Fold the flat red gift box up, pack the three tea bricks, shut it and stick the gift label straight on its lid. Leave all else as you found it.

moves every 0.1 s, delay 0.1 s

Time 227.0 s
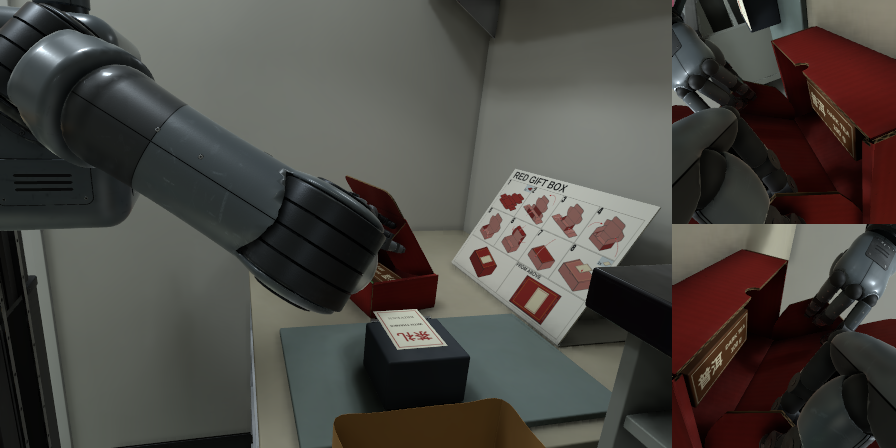C516 R532569457584542535462500592000t518527623i523542622m506541621r484582620e495529333 L515569499587535535462500593000t514477623i523463620m506461620r485424621e378540518

R496511495504501491500e480527495 Lr500503500
R497507497503501495500 Li499513492r500502500
R498504499r500496500 Lr500502500
R499502501500500500500 Lm500501499r500503500
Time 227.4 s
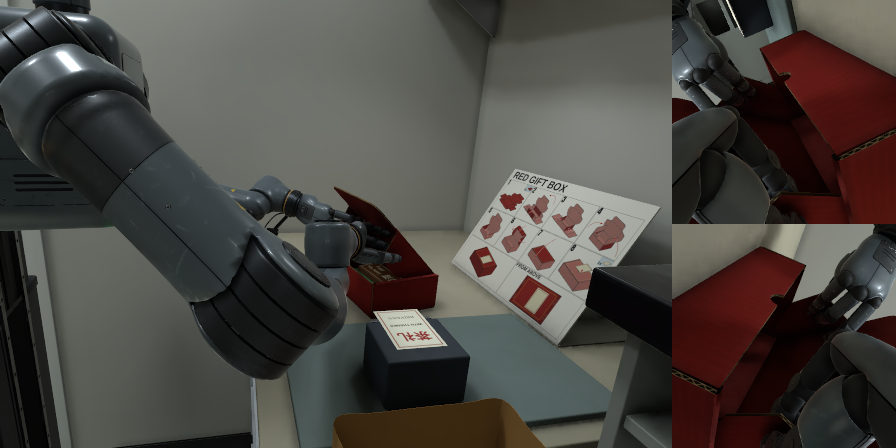C516 R530573455588530536462500593000t517527623i523541621m506541621r484581621e487540331 L513572498589529536462500593000t515476623i523462620m506460620r485428620e375544514

R499501501 Lt506481495i499513491
Rr500496500 Lr500502500
Li499513491r500503500
Rt501518495i499489494
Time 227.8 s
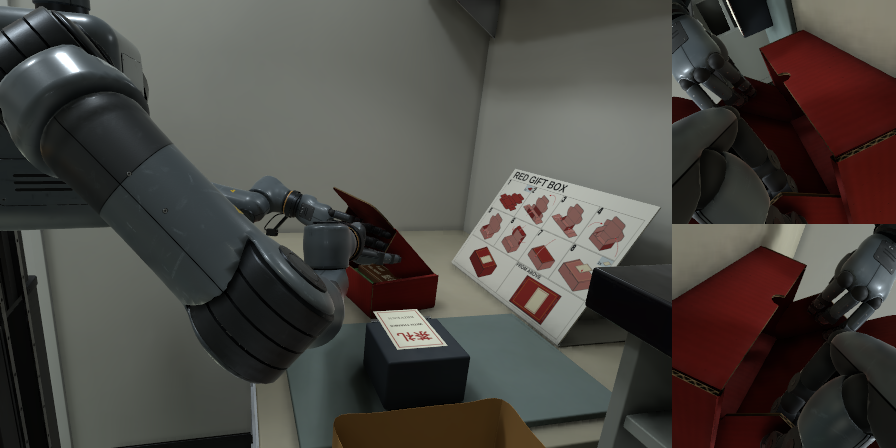C516 R530573455589530536462500593000t517527623i523541621m506541621r485576621e486540331 L513572498589529536462500592000t516476623i523463619m506461620r485431620e375544514

Rt501507499i500496498m500499500r500501500
R499500500t500499500i500501500m500501500r500503500 Lt506482496i499514491r500502500
Rt500499500r500504500
Rt500499500i500502501m500502500r500504500 Lt507482496r500502500
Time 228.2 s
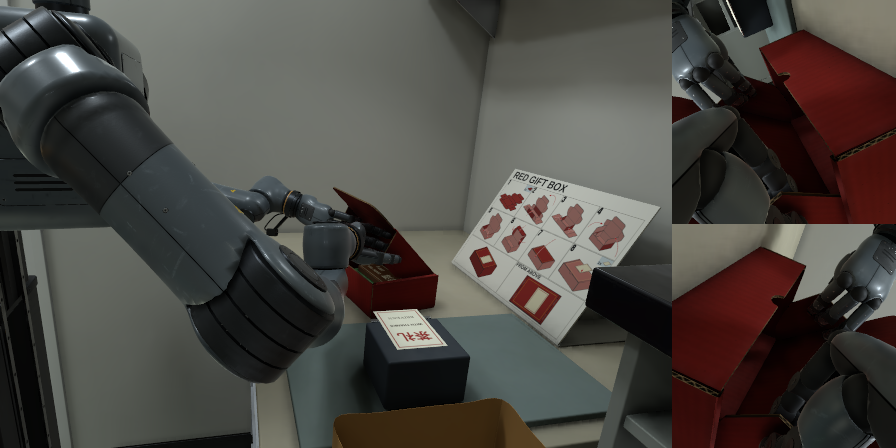C516 R530573455588530536462500593001t517525623i523542622m506542621r485577621e486540331 L513572498589529536462500592000t516477623i523463620m506461620r486434620e375544514

Rt500499499i500503500m500503500r500504500
Rt500497500i501507501m500507501r499506500 Li499514490m500501499r500502500
Rt500492500i502519501m500520503r499510500
Rt500486500i503528502m500522503r499514500 Lt506481495i499514490r500502500
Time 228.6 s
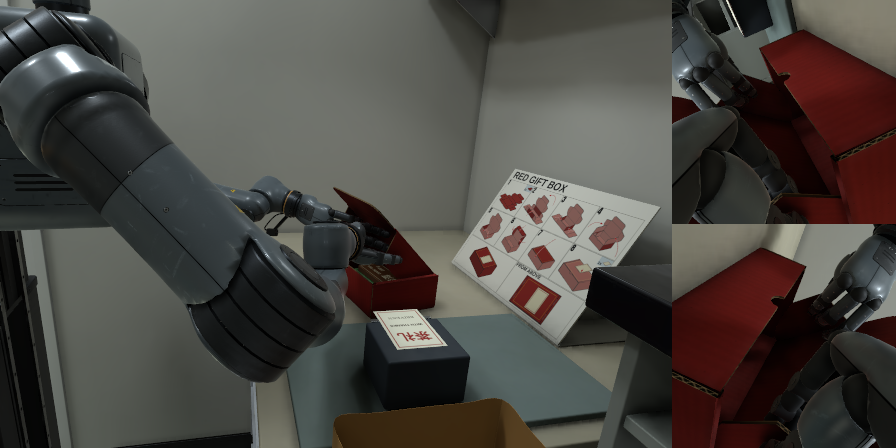C516 R530573455588530536462500593010t517520623i523545623m506547622r484583621e486540331 L513572498589529536462500592000t517477623i523463619m506461619r486436620e375544514

Rt501481499i503532502m500523502r498517500 L500501499
Rt500482500i502520501m500520501r499514500 Li499515490r500502500
Rt500487500i502518500m500520501
Rt500495501m500516500r500505500 Lr500502500
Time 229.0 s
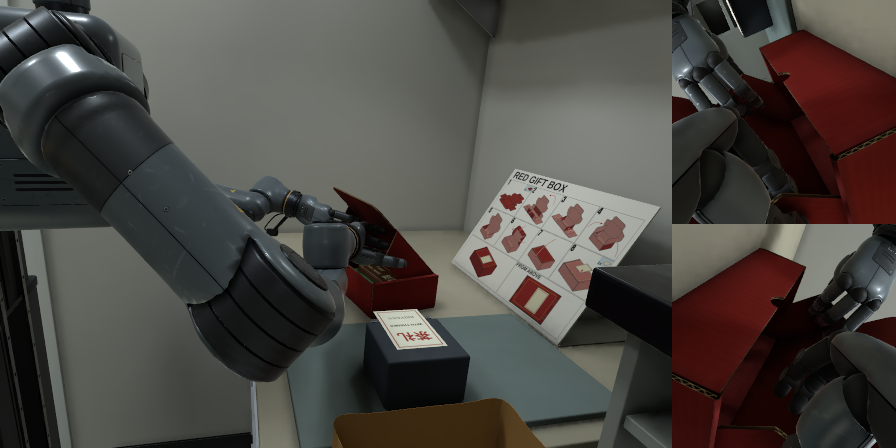C516 R529573456588530536462500592061t517500623i526579625m506575625r483601621e486540331 L513572498589529536462500593000t517477623i523463619m506461619r486438620e375544514

Rt500501501m500510500r500504500
Rt500504501r500505500 Lt505481495r500502499
Rt500505500i500501500r499506500
R499499500t500505500r499507499
R490501493t500505500
